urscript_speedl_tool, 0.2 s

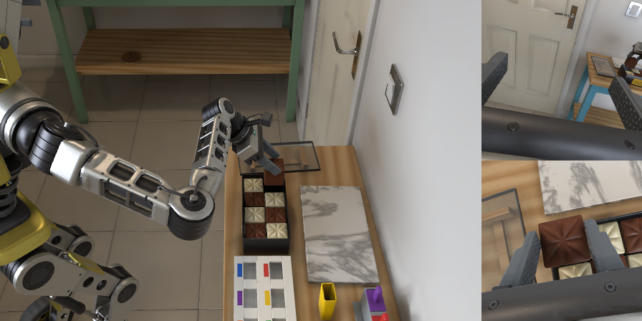R 87 874 936, 66 75 1, 1 0 -100, 49. L -590 670 1340, 99 7 8, 8 1 -100, 110. Base. Camera 1811, 0 68 73, 100 0 0

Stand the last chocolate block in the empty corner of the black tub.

speedl(in_tool([-0.039, -0.002, 0.049, 0.00, 0.00, 0.00]), a=5) # right
rq_move(149) # right
speedl(in_tool([0.000, 0.000, 0.000, 0.00, 0.00, 0.00]), a=5) # left
rq_move(0) # left
set_base([0.000, 0.000, 0.00])
